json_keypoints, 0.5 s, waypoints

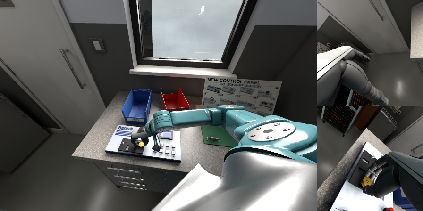R 383 -148 55, 0 0 -100, 80 60 0, 17, tips 9 30 124, 24 62 125, 7 63 126. L 419 320 352, 0 0 -100, -100 0 0, 96, tips 15 12 123, 21 -106 124, 4 -106 125. Base. Head -37 41. Camera 105 -50 565, 60 -45 -66, -60 -80 0
{"right": {"points": [383.4, -148.1, 174.9, 368.6, -159.4, 54.9, 398.3, -136.8, 54.9], "thumb": [8.8, 30.5, 124.3], "index": [24.2, 62.5, 125.3], "middle": [7.1, 63.0, 125.7]}, "left": {"points": [419.4, 320.2, 471.8, 361.4, 320.1, 351.8, 477.4, 320.2, 351.7], "thumb": [15.2, 12.0, 123.1], "index": [21.2, -105.7, 124.2], "middle": [4.1, -106.2, 125.3]}, "base": [0.0, 0.0, 0.000], "head": [-0.643, 0.719]}

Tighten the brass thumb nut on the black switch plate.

{"right": {"points": [379.0, -155.2, 193.6, 356.8, -173.5, 73.7, 400.6, -137.8, 73.5], "thumb": [14.4, 20.5, 124.4], "index": [24.1, 71.6, 125.2], "middle": [7.1, 71.0, 125.5]}, "left": {"points": [419.3, 320.2, 471.8, 361.3, 320.1, 351.8, 477.3, 320.2, 351.7]}}
